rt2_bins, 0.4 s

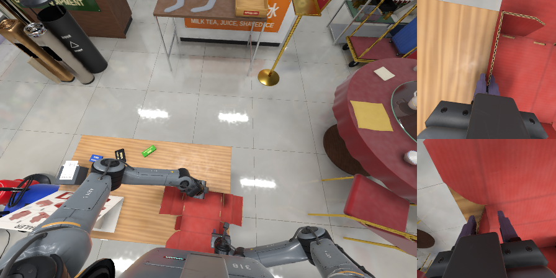R 20 -76 830, 15 -1 -99, 3 100 0, 50. L 236 30 843, -1 -26 -97, -100 3 0, 7. Base. Head 6 69. Camera 216 6 1768, 36 4 -93, 10 -100 0

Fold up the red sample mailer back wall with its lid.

0 128 128 128 128 128 128 255 128 128 128 128 128 128 255 128 128 128 128 128
